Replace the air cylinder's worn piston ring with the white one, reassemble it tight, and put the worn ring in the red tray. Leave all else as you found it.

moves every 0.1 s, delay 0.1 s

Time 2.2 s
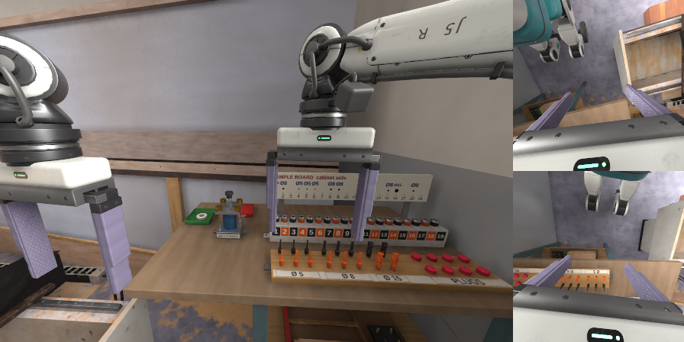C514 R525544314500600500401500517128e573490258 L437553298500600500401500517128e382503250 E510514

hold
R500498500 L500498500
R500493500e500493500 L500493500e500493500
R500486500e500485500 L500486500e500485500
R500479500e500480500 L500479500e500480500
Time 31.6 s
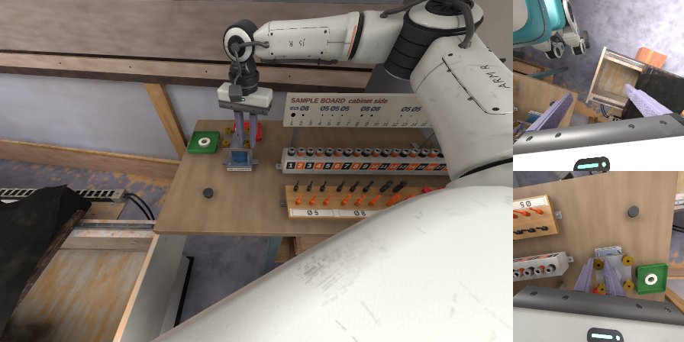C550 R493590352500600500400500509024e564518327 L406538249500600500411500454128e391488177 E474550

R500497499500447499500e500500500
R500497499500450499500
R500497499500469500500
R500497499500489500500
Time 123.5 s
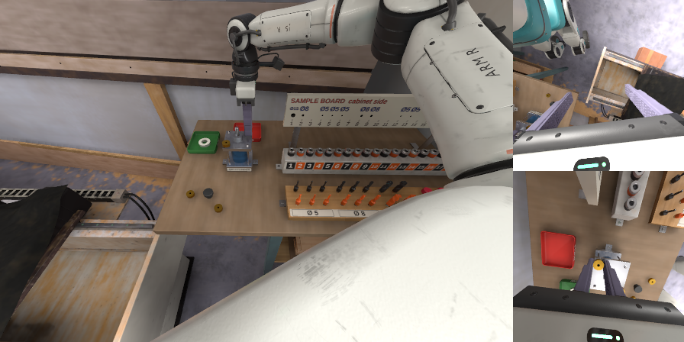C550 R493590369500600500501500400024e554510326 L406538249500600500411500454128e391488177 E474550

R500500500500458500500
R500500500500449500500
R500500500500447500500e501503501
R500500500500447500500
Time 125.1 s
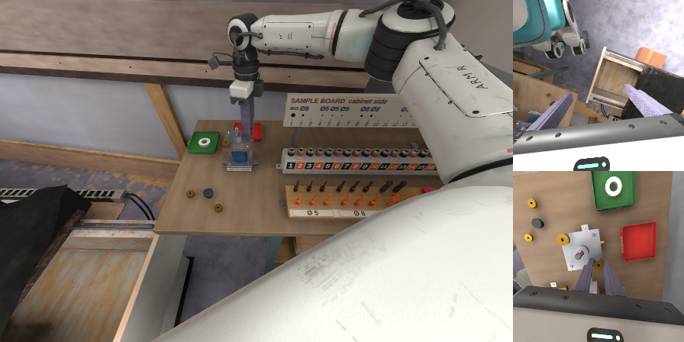C550 R493590369500600500509500600024e556518328 L406538249500600500411500454128e391488177 E474550

R500498500500447500500
R500498500500447500500
R500498500500447500500e499499500
R500498500500447500500
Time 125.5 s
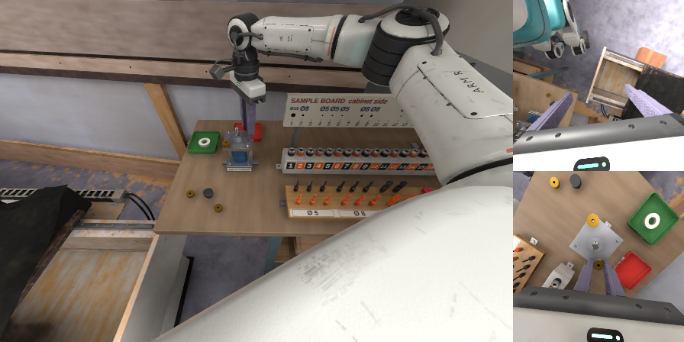C550 R493590369500600500434500575024e557520328 L406538249500600500411500454128e391488177 E474550

R500498500501447500500
R500498499500447500500
R500498499500447500500
R500498499500446500500
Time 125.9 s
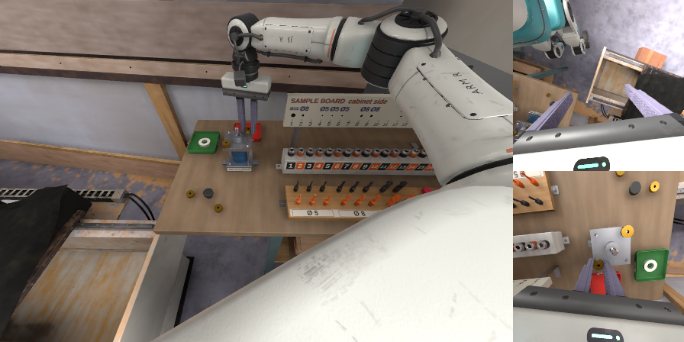C550 R493590368500600500400500505024e557521328 L406538249500600500411500454128e391488177 E474550

R500498499500450500500
R500498500500469500500
R500498500500489500500
hold
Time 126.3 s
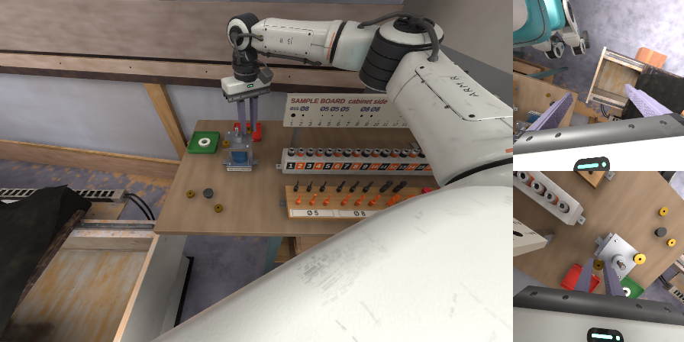C550 R493590369500600500414500450024e557522328 L406538249500600500411500454128e391488177 E474550

hold
R500498499500500500510
hold
hold
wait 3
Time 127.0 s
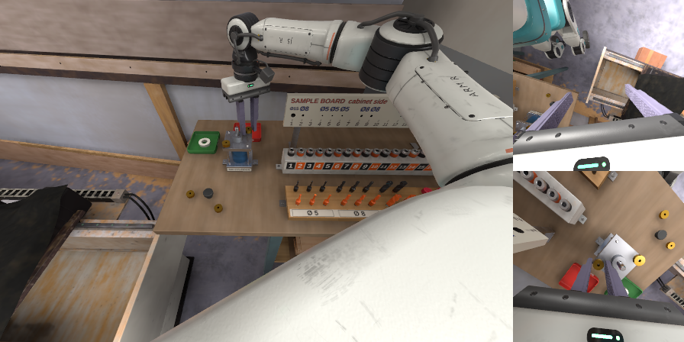C550 R493589368500600500414500449034e557522329 L406538249500600500411500454128e391488177 E474550

R500501501500512500500
R500501500500534500500e500495499
R500500500500548500500
R500500500500552500500
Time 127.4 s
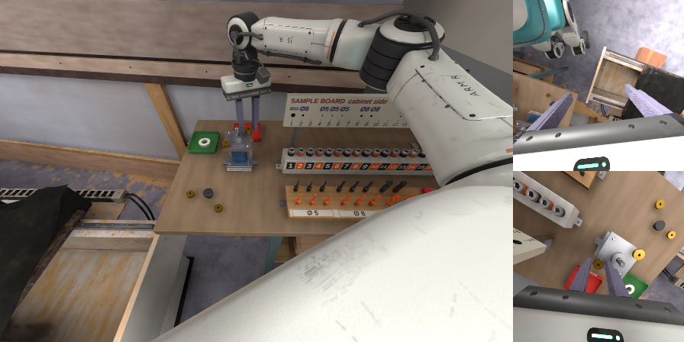C550 R493589368500600500402500480034e557521328 L406538249500600500411500454128e391488177 E474550

R501501500500553500500
R500501500500553500500
R500500500500553500500
R500500500500554500500
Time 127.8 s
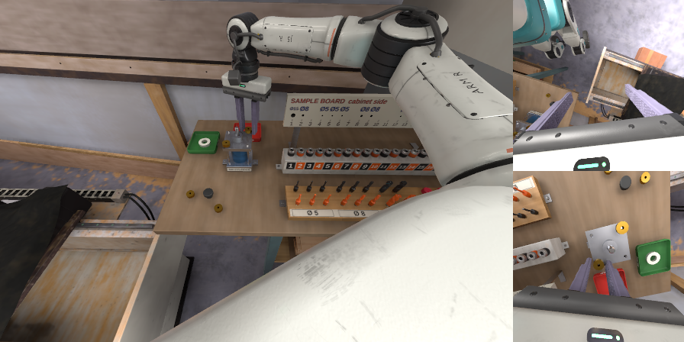C550 R493590369500600500417500556034e556520328 L406538249500600500411500454128e391488177 E474550

R500500500500554500500e500494498
R500500500500553500500
R500500500500553501500
R500500500500553501500
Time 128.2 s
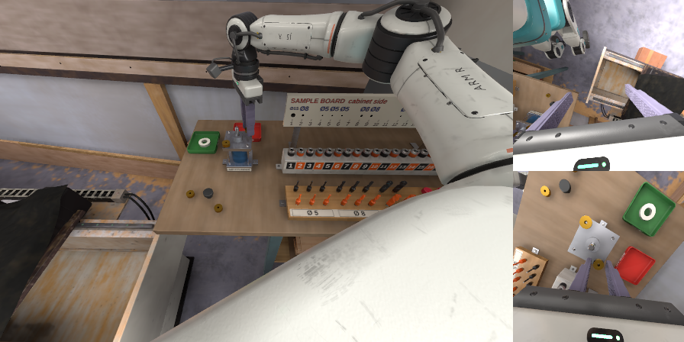C550 R493590369500600500484500599034e556518328 L406538249500600500411500454128e391488177 E474550

R500500500500553500500
R500500500500553500500
R500501500500553500500e498494499
R500500500500553500500
